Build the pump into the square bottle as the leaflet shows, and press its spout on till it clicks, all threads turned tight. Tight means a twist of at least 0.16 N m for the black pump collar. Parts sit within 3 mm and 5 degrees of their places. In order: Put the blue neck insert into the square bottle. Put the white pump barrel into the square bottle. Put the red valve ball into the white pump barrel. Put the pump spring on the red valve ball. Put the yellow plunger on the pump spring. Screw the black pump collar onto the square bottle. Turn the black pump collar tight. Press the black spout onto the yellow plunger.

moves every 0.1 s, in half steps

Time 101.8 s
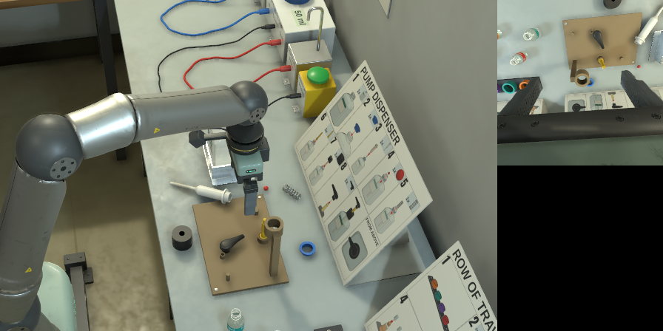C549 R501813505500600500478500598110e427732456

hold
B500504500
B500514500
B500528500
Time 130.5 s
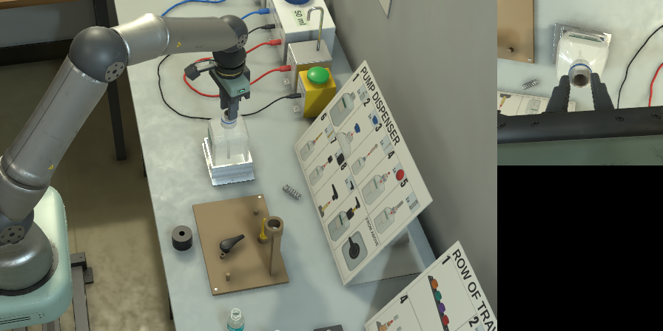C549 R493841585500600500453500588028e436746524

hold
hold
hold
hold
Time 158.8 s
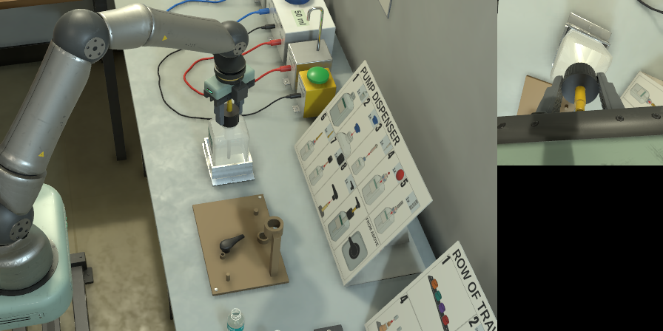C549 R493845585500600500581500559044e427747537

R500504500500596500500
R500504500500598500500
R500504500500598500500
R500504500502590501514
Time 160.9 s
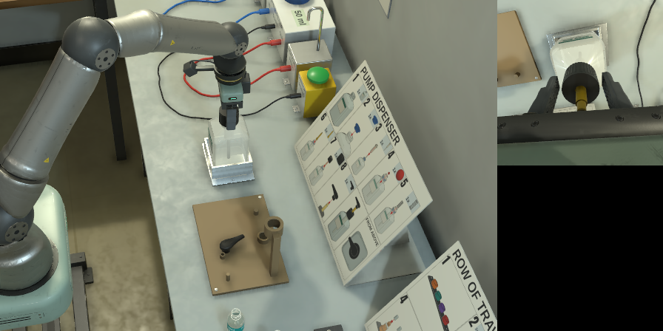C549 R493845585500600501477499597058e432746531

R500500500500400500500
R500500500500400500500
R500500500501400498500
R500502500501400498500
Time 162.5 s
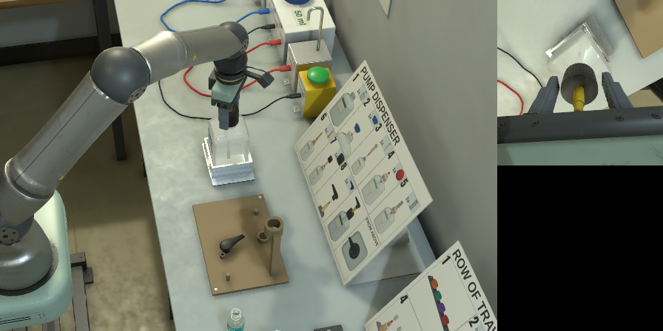C549 R493845584500600500467500405058e446750516

R500500500500500500460
R500500500500502500460
R500500500500502500490
R500500500500500500490
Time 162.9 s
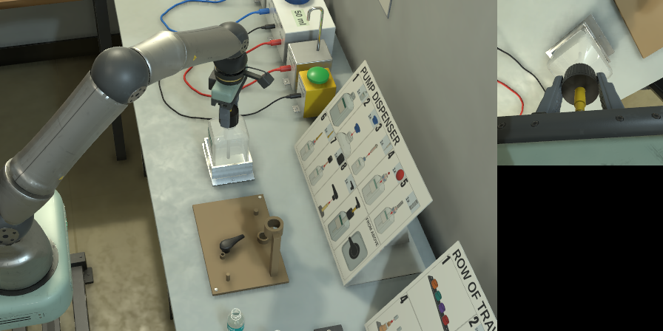C549 R493845584500600500467500406044e446750516

R500500500500500500490
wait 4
R500500500500542500500
R500500500500586500500
R500500500500598500500
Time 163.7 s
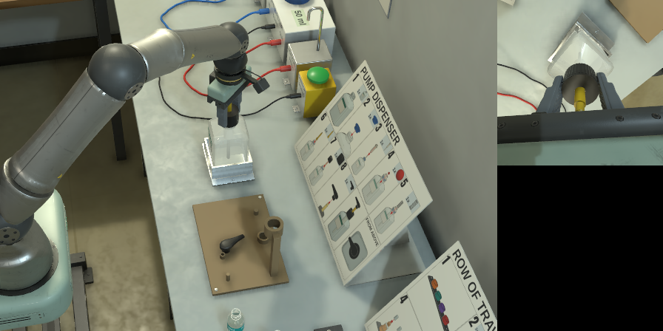C549 R493846585500600500438500421044e444749518

R500500500500598500500
R500500500500600500500
R500500500500600500500
R500500500500598500500
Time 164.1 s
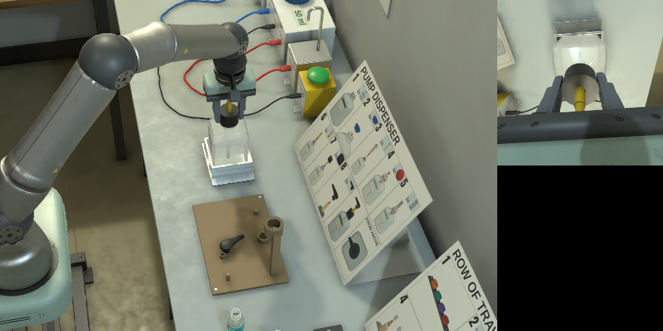C549 R493846584500600500401500486044e439748523

R502500501500598500500
R502500501500600500500
R502500501500600500500
R500500500500600500500
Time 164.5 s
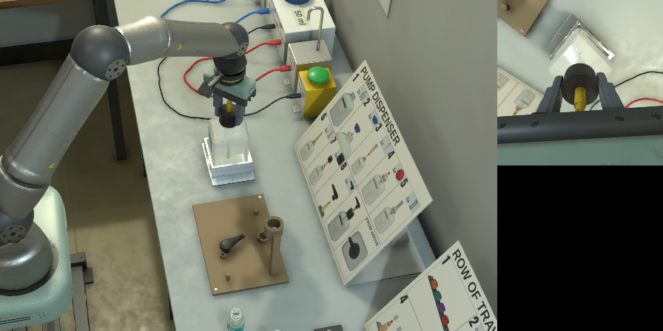C549 R493846584499600500419499559044e436747527

R500500500500600500500
R500502500501598498500
R502502501500598500500
R502500501500600500500
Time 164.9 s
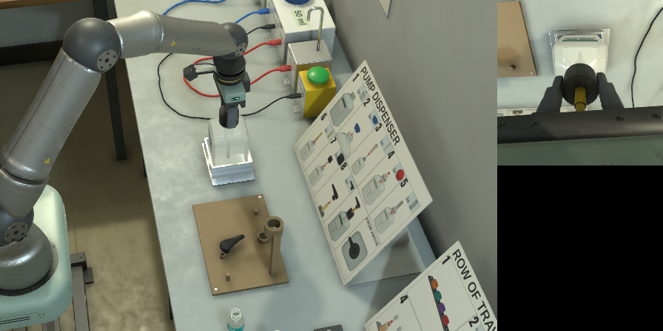C549 R493846585499600501483499599044e432747531

R502502501500600500500
R501502498501598498500
R501502498500598500500
R503502499500600500500
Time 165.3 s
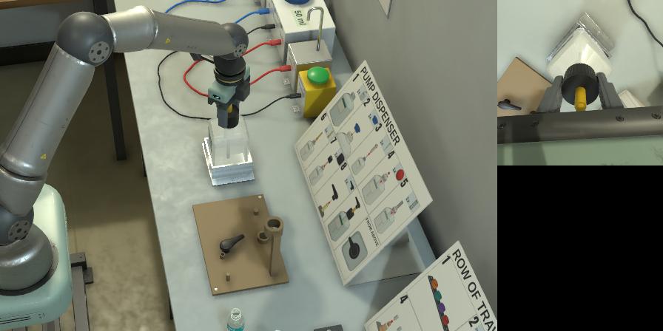C549 R493846585499600501556500583044e428747536

R502502501498600499500
R500502500498598499500
R501502498500598500500
R501502498500600500500
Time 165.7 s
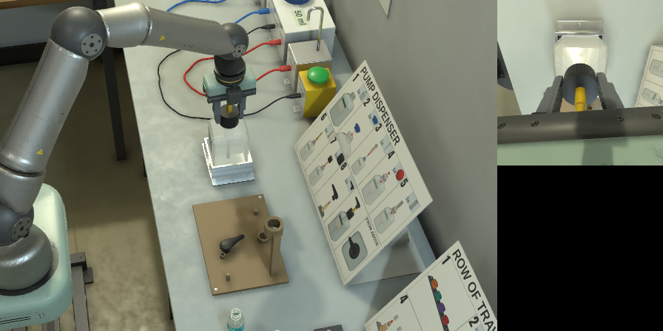C549 R493846585499600501598500520044e425748540

R501502498498600499500
R500502500498600499500
R500502500500592500514
R500500500500556500500
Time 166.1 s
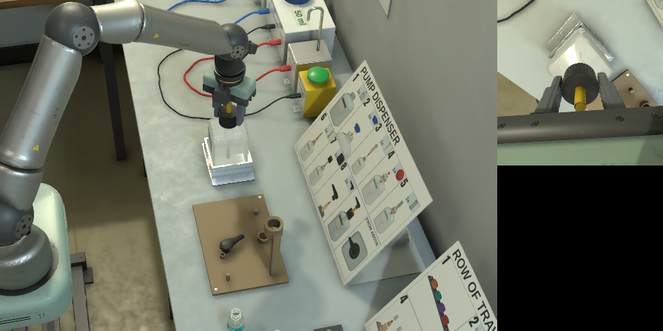C549 R493846584500600501585501448057e421749545

R500500500498518499500
hold
hold
hold
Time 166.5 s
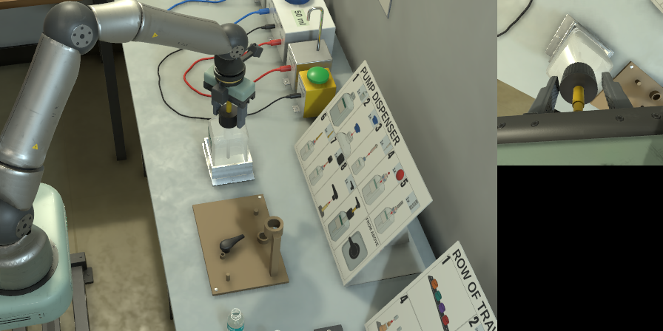C549 R493846584500600500581500441058e420749545

R500500500500458500500
R500500500500416500500
R503500499500402500500
R500500500500400500500
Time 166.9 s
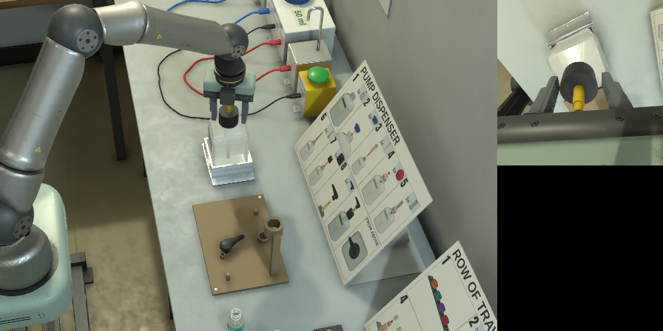C549 R493846584500600500600500498058e423748542

R500500500500402500500
R500500500500402500500
R499500502500402500500
R499498502502402501500
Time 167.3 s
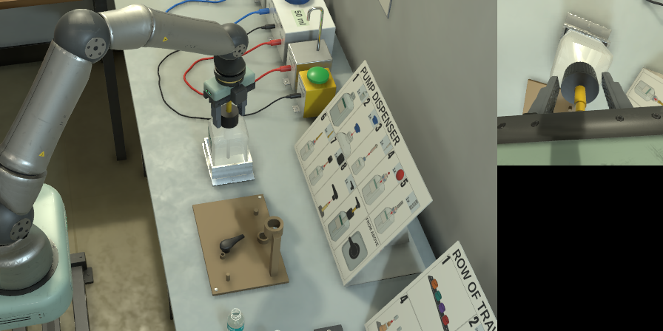C549 R493846585500600500574500568058e427747538

R500498500502402501500
R501500498501402498500
R500502500501402498500
R500500500500402500500
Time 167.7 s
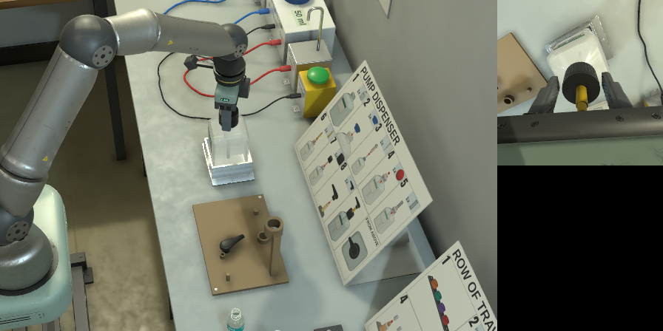C549 R493846584500600501506499600058e430746533

R500500500500402500500
R500500500500402500500
R500500500498402499500
R500500500500402500500
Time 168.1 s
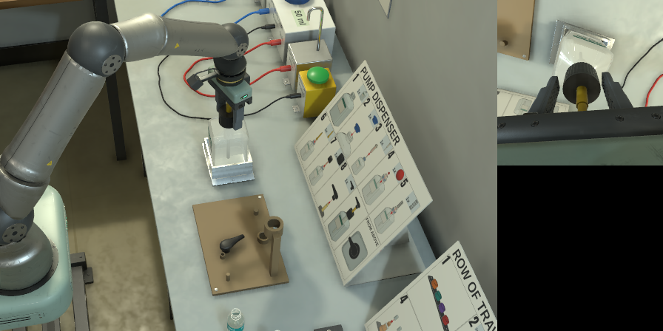C549 R493846585500600500435500576058e434747529

R500500500500402500500
R501500498501402498500
R499500502501402498500
R500500500500400500500
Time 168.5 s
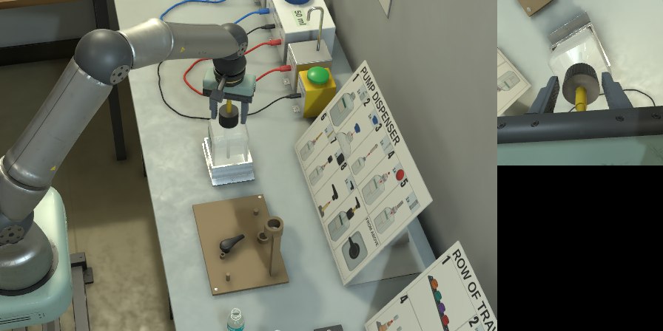C549 R493846585500600501401500510058e438747524

R500500500500400500500
R500500500500402500500
R500500500500402500500
R500502500501402498500
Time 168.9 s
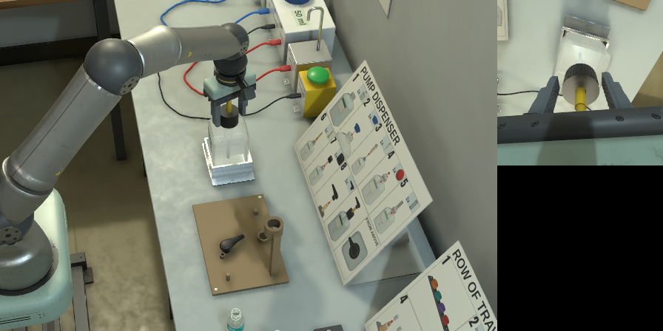C549 R493846585500600501421500438058e442749520

R500500500501402498500
R500500500500410500500
R500500500500444500500
R500500500
